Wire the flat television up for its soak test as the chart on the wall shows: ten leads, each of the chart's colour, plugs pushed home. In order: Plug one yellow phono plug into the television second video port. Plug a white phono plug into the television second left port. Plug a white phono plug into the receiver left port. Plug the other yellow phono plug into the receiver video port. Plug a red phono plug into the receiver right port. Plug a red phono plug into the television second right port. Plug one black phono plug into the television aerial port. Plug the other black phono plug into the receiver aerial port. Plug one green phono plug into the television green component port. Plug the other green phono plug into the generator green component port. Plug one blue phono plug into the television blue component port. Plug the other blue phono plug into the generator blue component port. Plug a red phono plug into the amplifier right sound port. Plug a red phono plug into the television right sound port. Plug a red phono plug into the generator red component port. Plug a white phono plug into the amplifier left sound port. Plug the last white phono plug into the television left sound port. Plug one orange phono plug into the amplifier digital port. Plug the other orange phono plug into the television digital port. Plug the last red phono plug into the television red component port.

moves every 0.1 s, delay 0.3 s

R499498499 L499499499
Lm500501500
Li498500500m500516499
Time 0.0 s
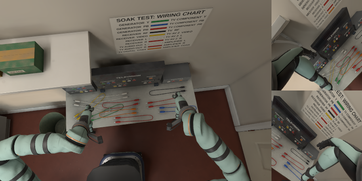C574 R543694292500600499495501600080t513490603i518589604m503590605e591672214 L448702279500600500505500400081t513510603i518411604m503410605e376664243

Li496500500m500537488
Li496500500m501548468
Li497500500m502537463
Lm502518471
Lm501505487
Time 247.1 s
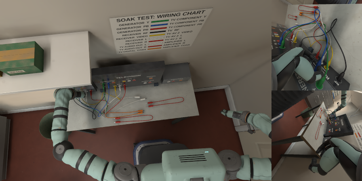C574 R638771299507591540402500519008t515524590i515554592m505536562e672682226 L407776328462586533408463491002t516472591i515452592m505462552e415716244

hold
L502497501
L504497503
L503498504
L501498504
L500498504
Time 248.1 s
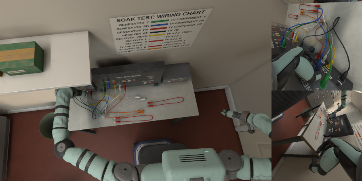C574 R638771299507591540402500519008t515524590i515554592m505536562e672682226 L408776331462586533408463491002t516472591i515452592m505462552e416717246

Lt499492496i501508496
Lt500489495i502510494m500500501
L499499501t501483490i504516489
L498499502500501500500t502478486i505520485
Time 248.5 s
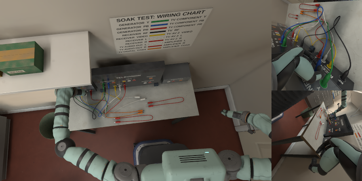C574 R638771299507591540402500519008t515524590i515554592m505536562e672682226 L408776331462586533408463491002t517472591i515452592m505462552e416717247

L498498503
L497498503500501500500
L497498503
L497498504501501500500t501479486i505521484
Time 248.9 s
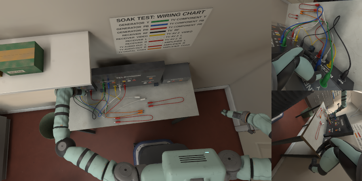C574 R638771299507591540402500519008t515524590i515554592m505536562e672682226 L408776332462586534408463492001t517471591i515452591m505462553e417718248

L497498505501501500500
L497498506501501500500
L498497507
L498497507501501500500
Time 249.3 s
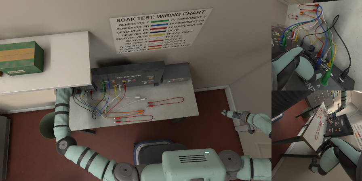C574 R638771299507591540402500519008t515524590i515554592m505536562e672682226 L407776333463586534407463494000t518470590i515451592m505462553e417718249

L498498507t499481487
L498497507501500500500t500480486i505521484
hold
hold
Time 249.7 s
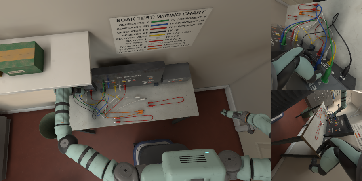C574 R638771299507591540402500519008t515524590i515554592m505536562e672682227 L407776334464586535407463496000t518469590i516451592m505462553e418719251

hold
L499497503t499490494i502512493
L500497500t499500500i500501500
L500497500500500500500t499501500i499499500
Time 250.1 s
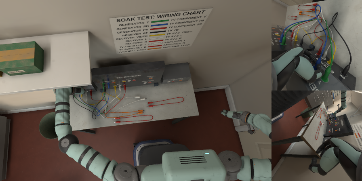C574 R638771299507591540402500519008t515524590i515554592m505536562e672682227 L407776335464586536407463496000t519468589i515451592m505462553e419720252

L500497500t499502500i498499500
L503490497t499502500i499499499
L507482492500499500500t500499500i500501500
L510479484501496500500t500503500i500496499m500500501e490482481
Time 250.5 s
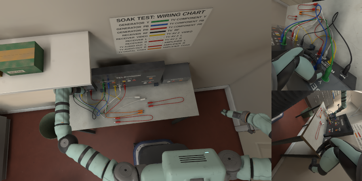C574 R638771299507591540402500519008t515524590i515554592m505536562e672682227 L407776335464586536407463496001t519470589i516449593m505462553e419719252

L513479479502492499500t498504501m500501505
L515481482502488498500t497504501m500500505
L516484489503484497500t497503501m500500505
L520487494503482497500t498502500m500500505
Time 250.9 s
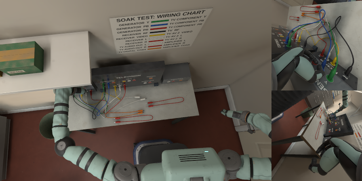C574 R638771299508591540402500519008t515524590i515554592m505536562e672682226 L409770332462585536408462493002t519471589i515449592m505462553e416714246

L526488495503482497500i499501500
L535491494503483497500t499501500
L543495493503483497500
L549499494503484497500m500500501
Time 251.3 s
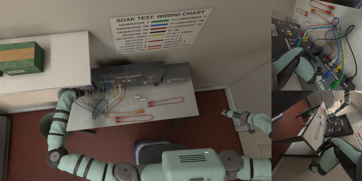C574 R638771299507591540402500519008t515524590i515554592m505536562e672682226 L417763326457585530411465471008t516475590i515445592m505463559e413707237

L552501495503485498500
L553502495502485498500
L553502495502485497500
L553502495503485497500
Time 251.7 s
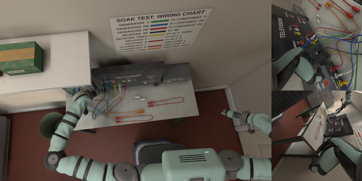C574 R638771299507591540402500519008t515524590i515554592m505536562e672682226 L435761324453585522421471447008t515476590i515446592m505463562e413704236

L553501495503485498500
L553500496503485498500
L553500496503485498500e525510543
L553500496503484497500
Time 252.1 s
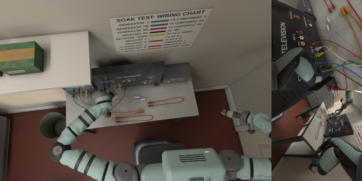C574 R638771299508591540402500519008t515524590i515554592m505536562e672682226 L458763322451586515434475429009t515476590i515446592m505463562e415708246

L553499497503484497500
L553499497502484498500
L552499497503484498500
L550505497503484498500
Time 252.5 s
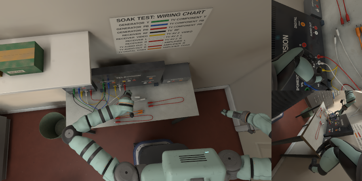C574 R638771299508591540402500519008t515524590i515554592m505536562e672682226 L482764320451587507452480414009t515476590i515446592m505463562e426713264

L546512497503483497500
L537522499504482497500
L529531501504482497500
L521537501503483497500
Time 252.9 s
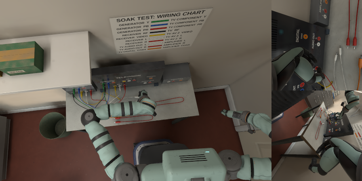C574 R638771299507591540402500519008t515524590i515554592m505536562e672682226 L506765319453588499474485405009t515476590i515446592m505463562e447713282

L514540502503484498500
L510534501503487498500
L507524500502491498500
L502513500
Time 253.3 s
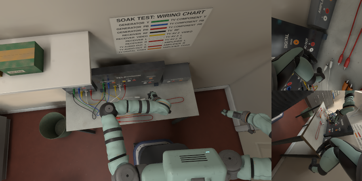C574 R638771299507591540402500519008t515524590i515554592m505536562e672682226 L521781319457590490504490401009t515476590i515446592m505463562e469721290

L499503499501499499500
hold
hold
hold
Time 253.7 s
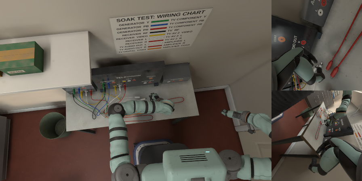C574 R638771299507591540402500519008t515524590i515554592m505536562e672682226 L524790320460591487515492401009t515476590i515446592m505463562e473726290

hold
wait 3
L498510499
L498520499500499499500
L498521500
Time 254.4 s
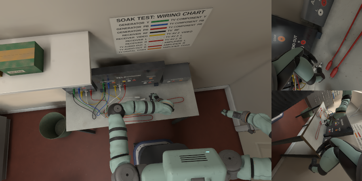C574 R638771299507591540402500519008t515524590i515554592m505536562e672682226 L524790320460591487515493401009t515476590i515446592m505463562e473726290

L498518503501499500500
L498510508
L497503511
L497503509
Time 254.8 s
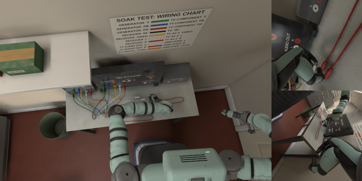C574 R638771299507591540402500519008t515524590i515554592m505536562e672682226 L523797320461591487516492402009t515476590i515446592m505463562e474731289

L498505505
L499503502
Li500499501
Li500498501
